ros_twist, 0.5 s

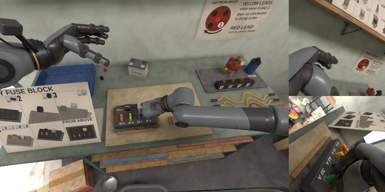R 453 -31 89, 38 9 -92, -12 99 5, 2, tips 17 36 123, 24 55 125, 6 55 124, -14 43 56. L 461 94 452, 16 -90 -40, -99 -13 -9, 96, tips 17 13 122, 29 -106 123, 6 -107 125, -18 -107 121. Base. Head -2 53. Camera 123 -2 673, 60 -2 -80, -4 -100 0

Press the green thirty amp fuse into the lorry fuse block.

right_twist: {linear: {x: 0.000, y: 0.001, z: -0.032}, angular: {x: -0.01, y: 0.00, z: 0.00}}
right_gripper: {position: 0.000}
right_thumb: {thumb_x: 0.000, thumb_y: 0.000, thumb_z: 0.000}
right_index: {index_x: 0.000, index_y: 0.000, index_z: 0.000}
right_middle: {middle_x: 0.000, middle_y: 0.000, middle_z: 0.000}
right_ring: {ring_x: 0.000, ring_y: 0.000, ring_z: 0.000}
left_twist: {linear: {x: 0.000, y: 0.000, z: 0.000}, angular: {x: 0.00, y: 0.00, z: 0.00}}
left_gripper: {position: 0.096}
left_thumb: {thumb_x: 0.000, thumb_y: 0.000, thumb_z: 0.000}
left_index: {index_x: 0.000, index_y: 0.000, index_z: 0.000}
left_middle: {middle_x: 0.000, middle_y: 0.000, middle_z: 0.000}
left_ring: {ring_x: 0.000, ring_y: 0.000, ring_z: 0.000}
cmd_vel: {linear: {x: 0.000, y: 0.000}, angular: {z: 0.000}}
head: {pan: 0.00, tilt: 0.00}
